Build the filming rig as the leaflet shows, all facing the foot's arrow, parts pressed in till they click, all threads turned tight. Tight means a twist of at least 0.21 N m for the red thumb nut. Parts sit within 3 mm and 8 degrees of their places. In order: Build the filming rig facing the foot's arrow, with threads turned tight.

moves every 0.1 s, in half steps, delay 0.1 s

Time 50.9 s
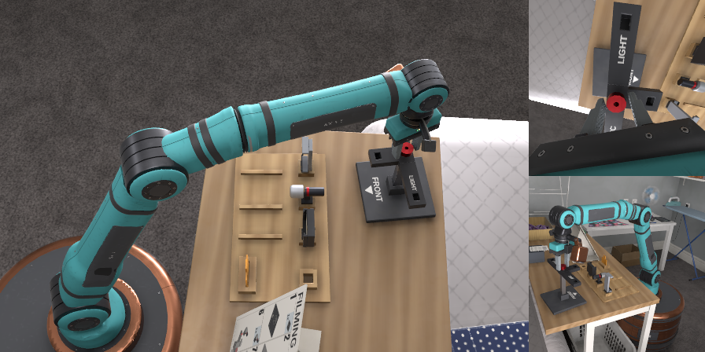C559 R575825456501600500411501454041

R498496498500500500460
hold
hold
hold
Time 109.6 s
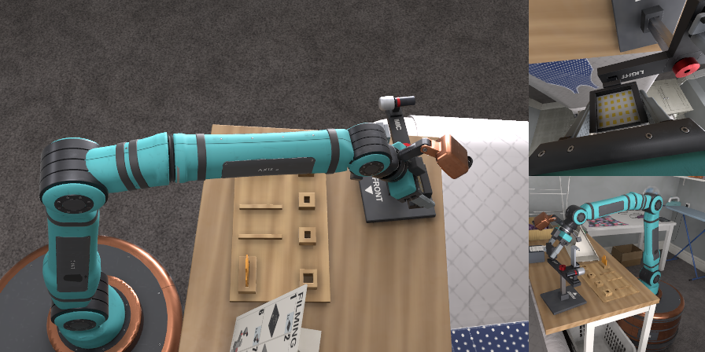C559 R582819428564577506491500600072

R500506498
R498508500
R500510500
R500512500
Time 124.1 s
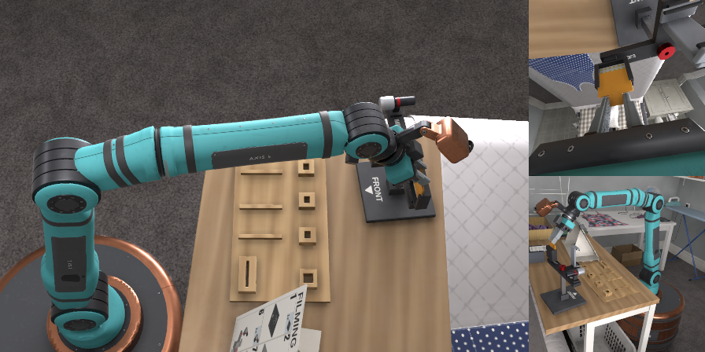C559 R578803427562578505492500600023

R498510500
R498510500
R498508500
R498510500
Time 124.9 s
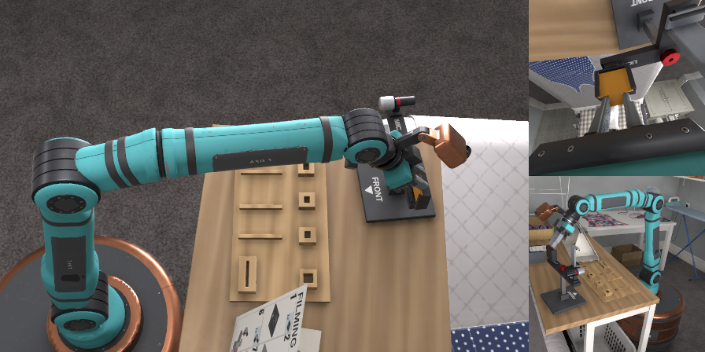C559 R578808427562578505492500600023

hold
hold
R498500500500500500513
hold
hold
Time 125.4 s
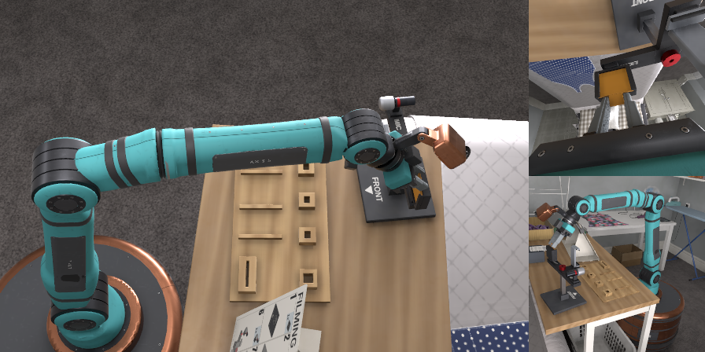C559 R578809427562578505492500600035

hold
R494490499500500500511
R486480498
R473464496
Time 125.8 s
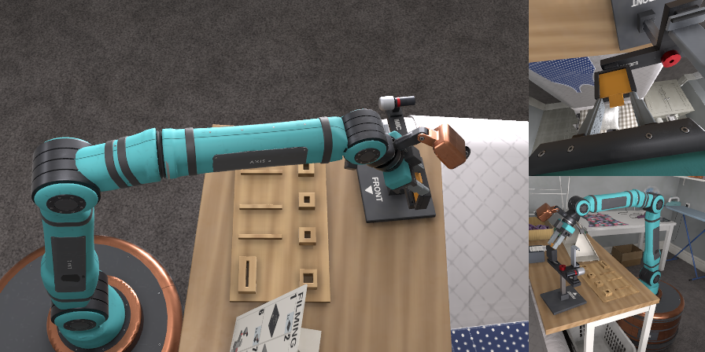C559 R578809427562578505492500600047

R459450496
R447434496
R439422495
R436418494
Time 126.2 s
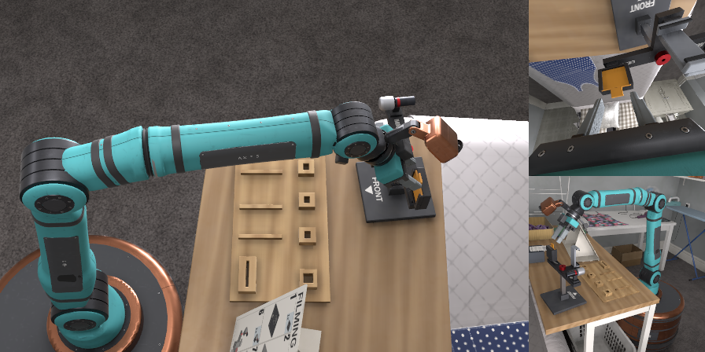C559 R571801427562578505492500600047

R441424495
R451438495
R463452498
R475468498
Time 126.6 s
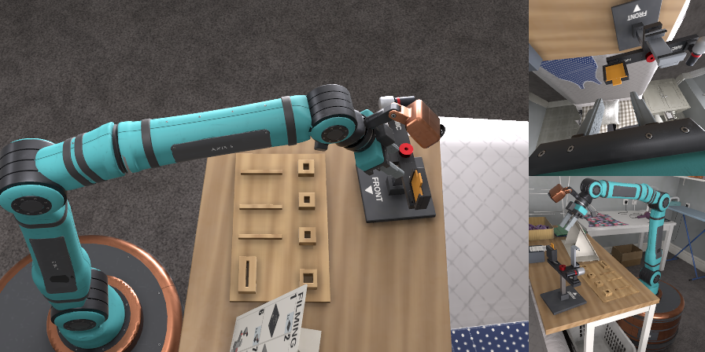C559 R561787426562578505492500600047

R486484498
R494494499
hold
hold
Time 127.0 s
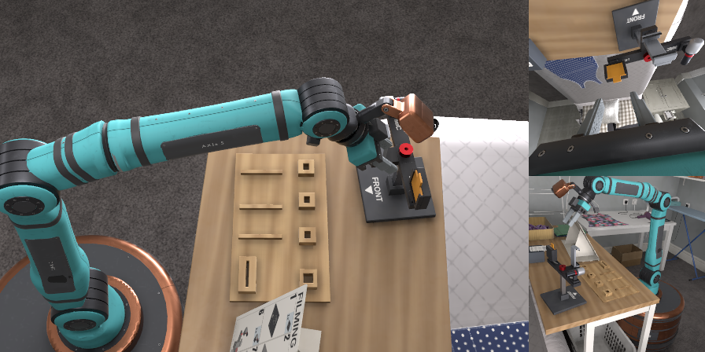C559 R557783426562578505492500600047

hold
hold
hold
hold
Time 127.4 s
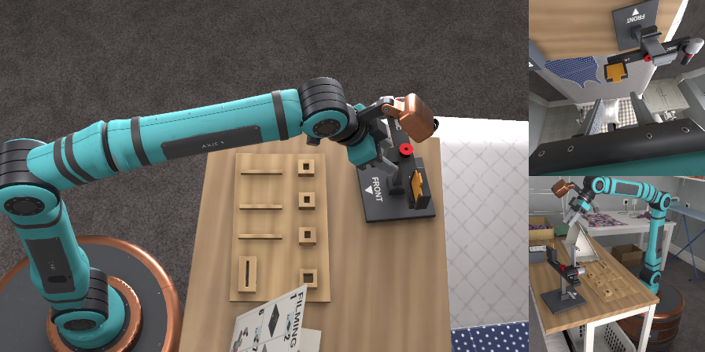C559 R558783426562578505492500600047

hold
hold
hold
hold
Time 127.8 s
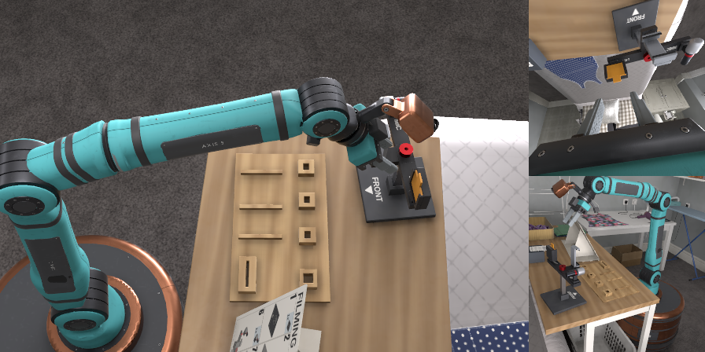C559 R558783426562578505492500600047

done
